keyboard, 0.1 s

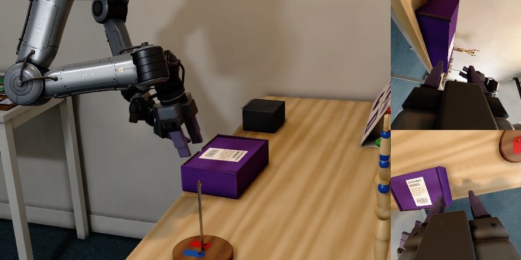R -43 569 1433, 27 96 2, -42 14 -90, 60. L -66 625 1697, 63 7 -77, 5 -100 -6, 59. Base. Camera 730, -2 35 94, 100 5 0

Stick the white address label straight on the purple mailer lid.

esc
